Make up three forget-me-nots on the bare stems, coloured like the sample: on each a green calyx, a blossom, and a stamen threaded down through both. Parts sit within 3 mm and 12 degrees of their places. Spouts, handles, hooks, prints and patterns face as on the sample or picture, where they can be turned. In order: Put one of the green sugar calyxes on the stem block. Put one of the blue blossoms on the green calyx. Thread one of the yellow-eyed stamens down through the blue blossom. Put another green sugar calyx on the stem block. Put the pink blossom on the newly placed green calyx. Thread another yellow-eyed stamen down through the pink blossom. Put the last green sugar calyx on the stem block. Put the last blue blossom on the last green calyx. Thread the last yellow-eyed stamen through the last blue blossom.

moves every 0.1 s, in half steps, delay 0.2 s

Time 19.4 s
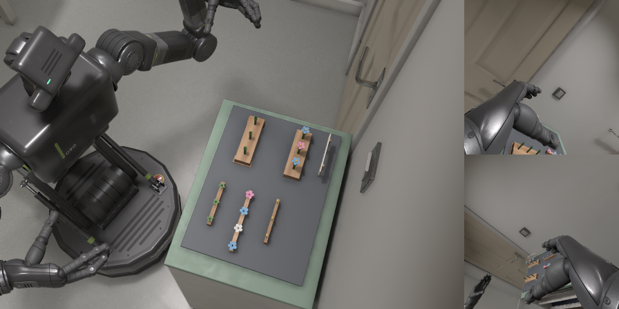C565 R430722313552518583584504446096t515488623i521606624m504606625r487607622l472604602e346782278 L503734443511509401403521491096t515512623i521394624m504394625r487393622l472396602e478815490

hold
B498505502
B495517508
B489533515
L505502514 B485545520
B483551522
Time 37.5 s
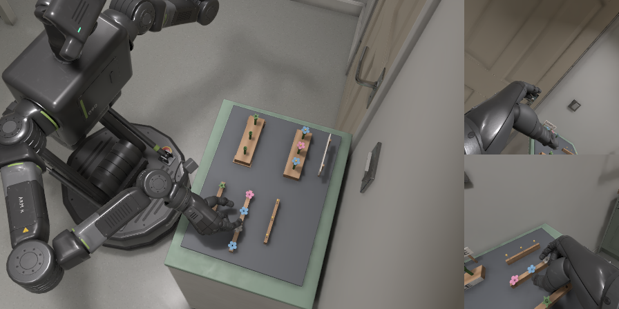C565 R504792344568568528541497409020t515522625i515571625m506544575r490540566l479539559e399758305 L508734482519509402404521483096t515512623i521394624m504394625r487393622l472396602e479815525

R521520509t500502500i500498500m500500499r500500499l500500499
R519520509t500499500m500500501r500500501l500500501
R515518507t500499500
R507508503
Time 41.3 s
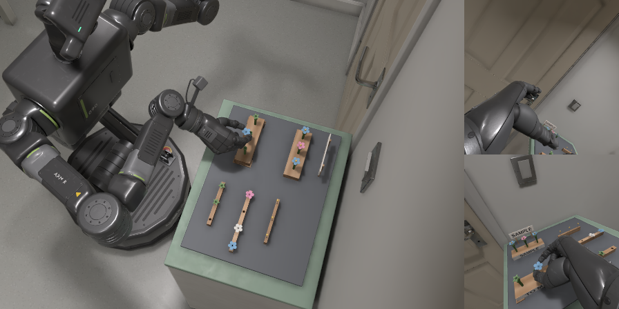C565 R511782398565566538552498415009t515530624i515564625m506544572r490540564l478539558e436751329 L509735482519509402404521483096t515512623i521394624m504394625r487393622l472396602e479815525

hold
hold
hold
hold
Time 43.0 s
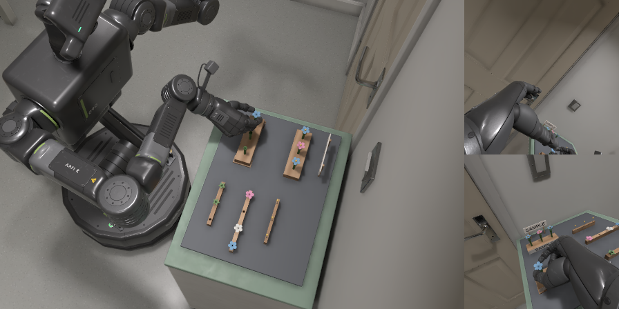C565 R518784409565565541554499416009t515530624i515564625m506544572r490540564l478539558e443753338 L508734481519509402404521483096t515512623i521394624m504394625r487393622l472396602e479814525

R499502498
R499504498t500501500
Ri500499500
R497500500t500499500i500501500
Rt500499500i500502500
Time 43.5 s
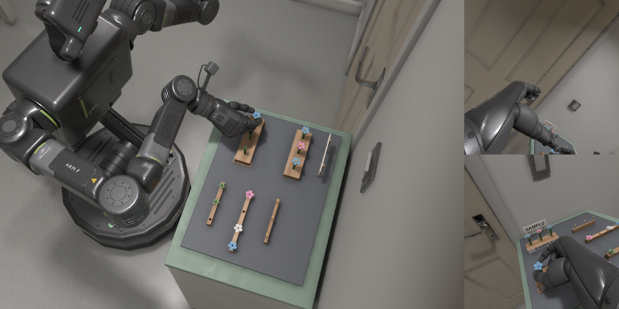C565 R518785409564565541554499416009t515530624i515564625m506544572r490540564l478539558e443754338 L508734482519509402404521483096t515512623i521394624m504394625r487393622l472396602e479814525

Rt500498500i500502500
Rt500497500i500503500
Rt500496500i500504500m500500501r500500501l500500501
Ri500504500m500500502r500500502
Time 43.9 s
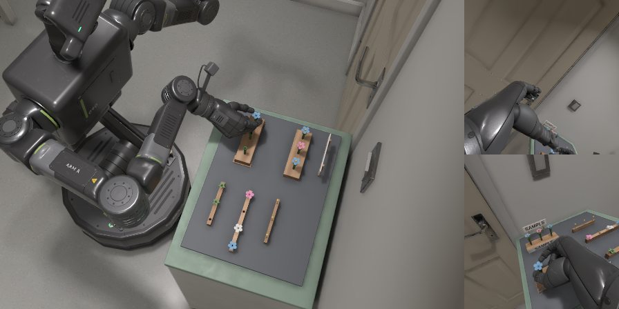C565 R518786409565565541554499416011t515528625i515565625m506544572r490540564l478539558e443754338 L508734482519509402404521483096t515512623i521394624m504394625r487393622l472396602e479814525

Rt500498500
Rl501500501
Rm500500501
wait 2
R491488494
R485480486t500501500
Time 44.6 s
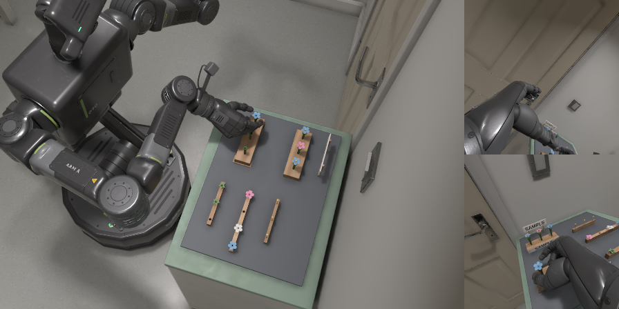C565 R518786409564565541554499416017t515524624i516570625m506544574r490540566l479539559e443754338 L509734482519509402404521483096t515512623i521394624m504394625r487393622l472396602e479814525

R482476468t500503500i500498500m500500499
R483480448t500501500m499500500
R491490423
R498498401500498500500i499500500m500500501
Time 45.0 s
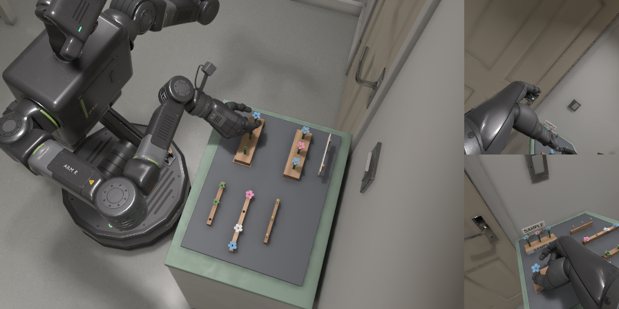C565 R516783407565565541554499416016t515525624i516570625m506544574r490540566l479539559e441752336 L509735482519509402404521483096t515512623i521394624m504394625r487393622l472396602e479814525

R503504387
R503504384e426508430
R502506386502498499500e425506440
R502508386e427512446
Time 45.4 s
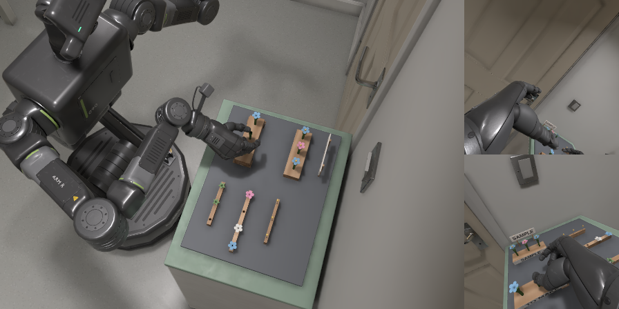C565 R516782389564565541555499416015t515526624i515569626m506543574r490540566l479539559e431753323 L508734481519509402404521483096t515512623i521394624m504394625r487393622l472396602e479814525

R502508386501498502500
R503510384
R503510384
R503514387
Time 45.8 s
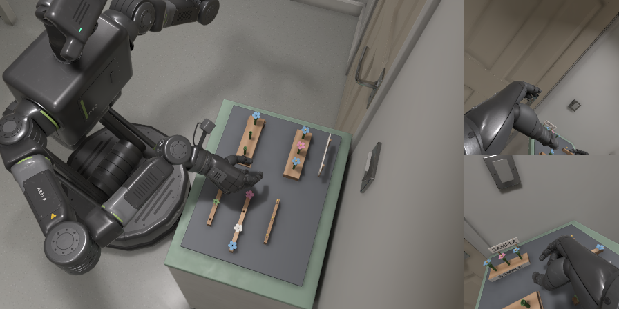C565 R517784368564564542556500417016t515525624i515569626m506543574r490540566l479539559e417756313 L508735481519509402404521483096t515512623i521394624m504394625r487393622l472396602e479815526

R503514387500498500500
R501514388e450506482
R502514393e458502486
R501512406500500497500e469502490
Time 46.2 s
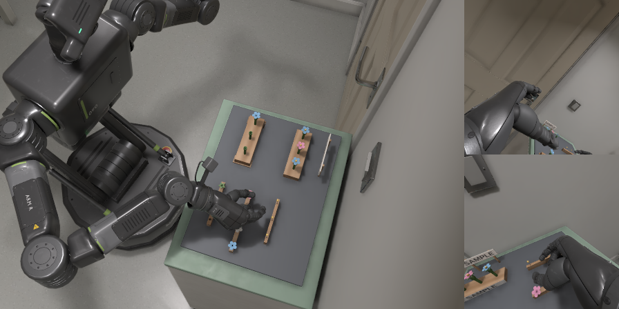C565 R518787346563565543557500418016t515525624i515569626m506543574r490540566l479539559e405758307 L508734481519509402404521483096t515512623i521394624m504394625r487393622l472396602e479815526

R502510430
R499504454
R498500477500500500500
hold
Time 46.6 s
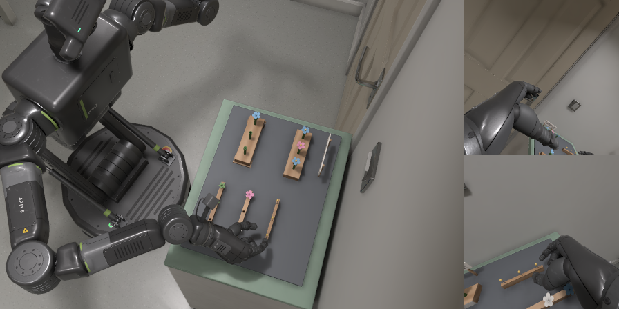C565 R519790328563564544557500418016t515525624i515569626m506543574r490540566l479539559e398759305 L508734481519509402404521483096t515512623i521394624m504394625r487393622l472396602e479815525

hold
hold
hold
hold
hold
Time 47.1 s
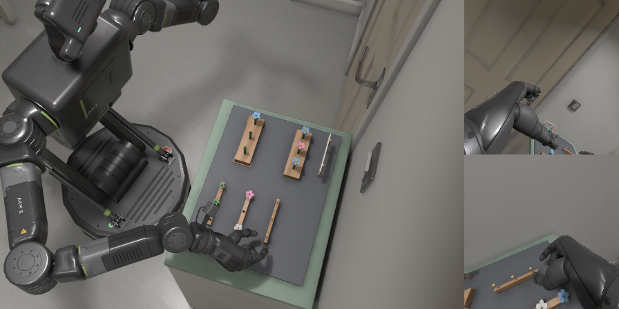C565 R519790325563564544557500418016t515525624i515569626m506543574r490540566l479539559e398759304 L509735481519509402404521483096t515512623i521394624m504394625r487393622l472396602e479815525

R498498501
hold
R498498501
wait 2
R502502503t500505500i500494500
R509506509
R517510513t500505500i500494500
R519512513t500502499i500497499
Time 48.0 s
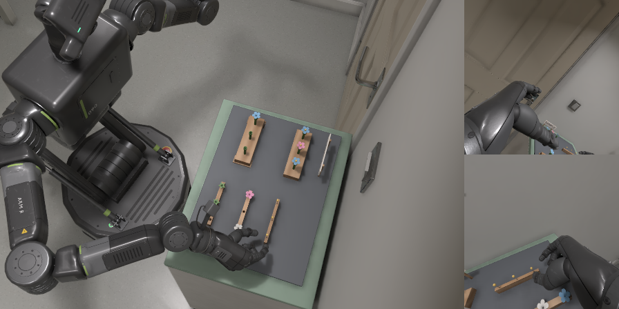C565 R519790326563564544557500418012t515528625i515566626m506543574r490540566l479539559e398759304 L508734481519509402404521483096t515512623i521394624m504394625r487393622l472396602e479815525

R518512514t500503499i500496499m500500498r500500499l500500499
R514508512t500501500i500498500m500500499r500500501l500500501
Rt500501500i500498500m500500499r500500499l500500499
R501500502m500500499
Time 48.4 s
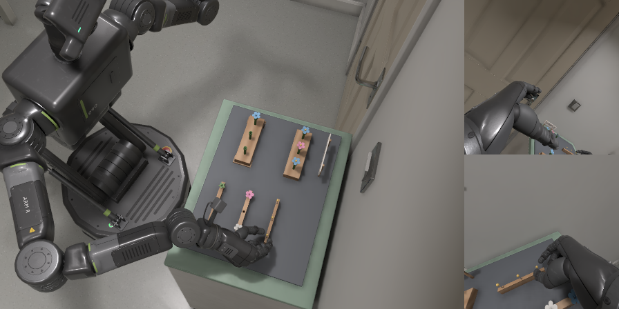C565 R523793329563564544557500418005t515532624i516561625m506544574r490540565l479539559e402761306 L509735481519509402404521483096t515512623i521394624m504394625r487393622l472396602e479815525

Rt500501500i500501500m500500501r499500500l500500501
Rt500503500i501496500r500500501l500500501
hold
Rt500504500i500496500
Rt500499500i499500500
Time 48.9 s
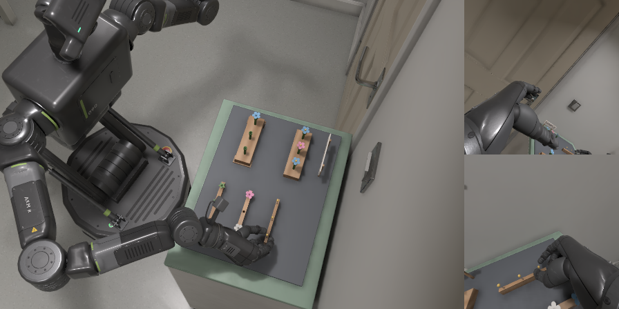C565 R524793329563564544557500418003t515533624i516560625m506543574r490540566l479539560e403761306 L509734481519509402404521483096t515512623i521394624m504394625r487393622l472396602e479815525

Rt500501500i500498500m500500499r500500499l500500499
Ri500499500m499500500r499500500l501500500
Ri500498500m499500500
Rt500502500m500500499r500500499l500500499
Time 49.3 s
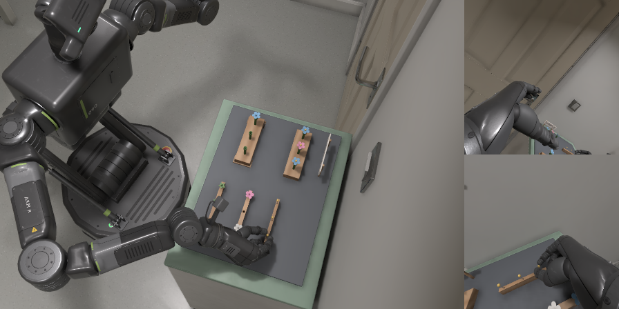C565 R524793329563564544557500418000t515535624i516556625m506544574r490540566l479539559e403761306 L509734481519509402404521483096t515512623i521394624m504394625r487393622l472396602e479815525

Ri500498499m501500498r500501498
Rl500501498
Rt500502499i500498499m500500498r500501498
Rr500500499
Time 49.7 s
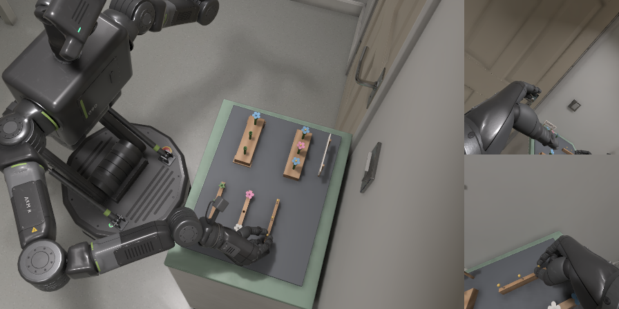C565 R524793329563564544557500418000t515536624i516555625m506544573r490540565l479539558e403761306 L509734481519509402404521483096t515512623i521394624m504394625r487393622l472396602e479815525

hold
Rt500502500
hold
R497496500
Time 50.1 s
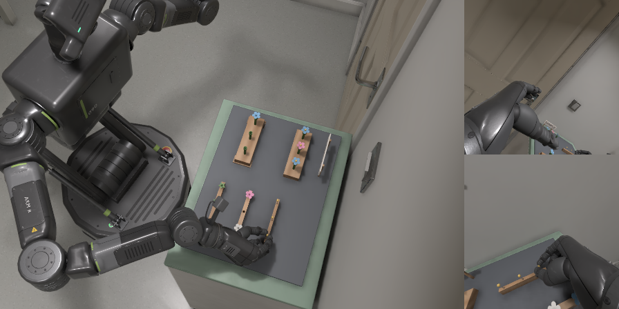C565 R524793329563564544557500418000t515537624i516555625m506544571r490541563l479540557e403761306 L509734481519509402404521483096t515512623i521394624m504394625r487393622l472396602e479815525

R497488500
R497478500
R498470501
R498464501
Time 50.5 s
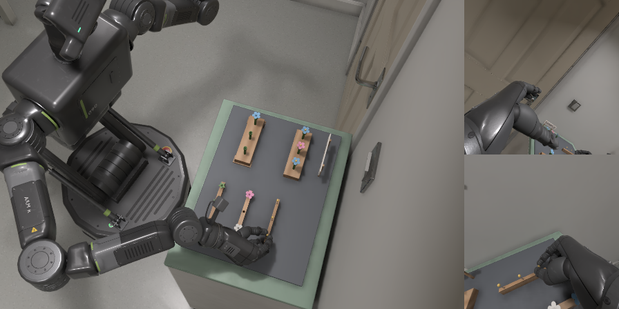C565 R524793329563564544557500418000t515537624i516555625m506544571r490541563l479540557e403761306 L509735481519509402404521483096t515512623i521394624m504394625r487393622l472396602e479815525

R499456506
R498452514
R496454540
R493464566
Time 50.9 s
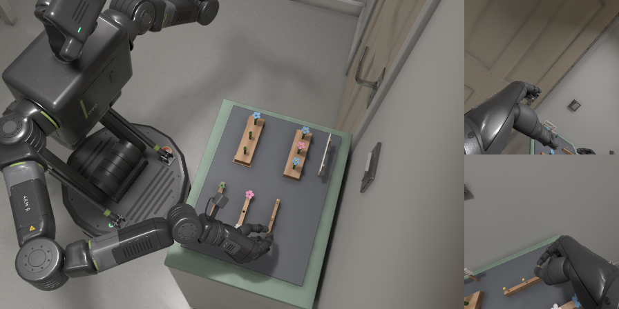C565 R524787330563564544557500418000t515537624i516555625m506544571r490541563l479540557e403758306 L509734481519509402404521483096t515512623i521394624m504394625r487393622l472396602e479815525

R494470591e527478513
R493476603e534478517
R492480609e543478523
R492480609e549484527
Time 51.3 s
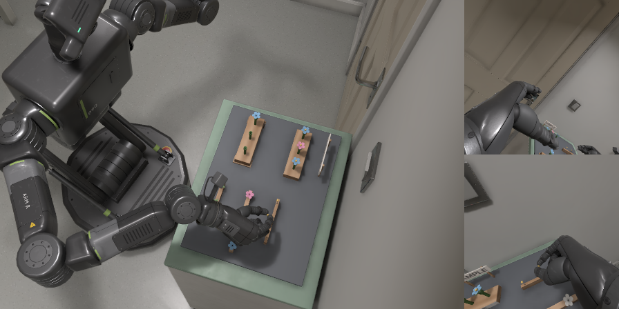C565 R523779340563564544557500418000t515537624i516555625m506544571r490541563l479540557e406754308 L509735481519509402404521483096t515512623i521394624m504394625r487393622l472396602e479815525

R494484608503500500500e551482530
R495484610
R493486611
R491488607
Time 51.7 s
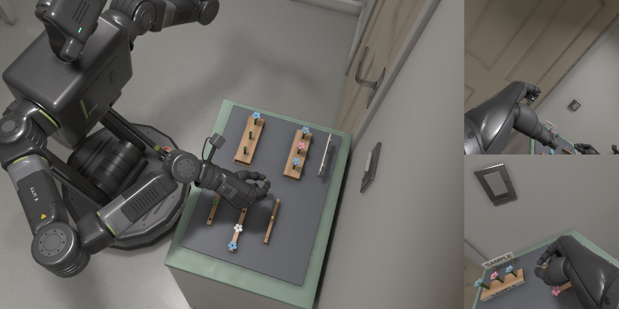C565 R522776361563564544557500418000t515537624i516555625m506544571r490541563l479540557e415750313 L509735482519509402404521483096t515512623i521394624m504394625r487393622l472396602e479815526

R492490599
R492492589
R495492565
R496494542502498499500
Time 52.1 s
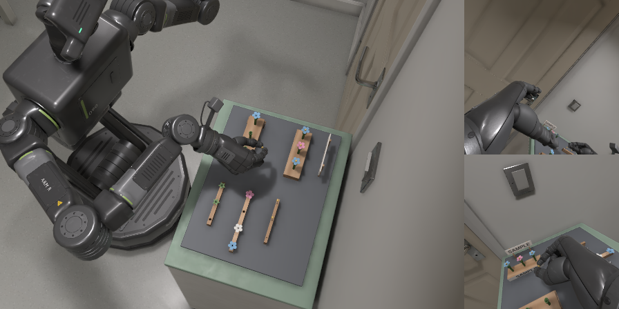C565 R521774382563564544557501418000t515537624i516555625m506544571r490541563l479540557e426747321 L509735482519509402404521483096t515512623i521394624m504394625r487393622l472396602e479815526

R497496520
hold
hold
hold
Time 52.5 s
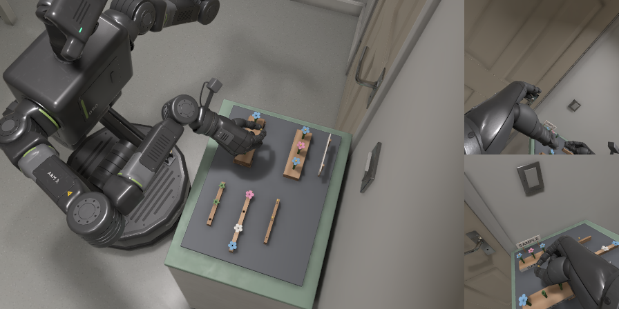C565 R521773392563563545558501418000t515537624i516555625m506544571r490541563l479540557e431746326 L509735482519509402404521483096t515512623i521394624m504394625r487393622l472396602e479814526

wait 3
R498498497
hold
R498498497
hold
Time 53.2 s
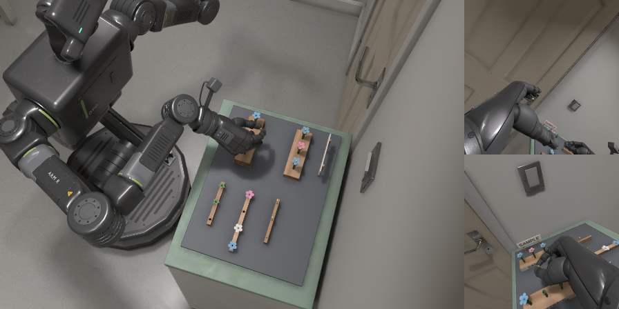C565 R520773392563563545558501418000t515537624i516555625m506544571r490541563l479540557e431746326 L509734482519509402404521483096t515512623i521394624m504394625r487393622l472396602e479814526

hold
R496498491
R490498480
R485498462
R481498452
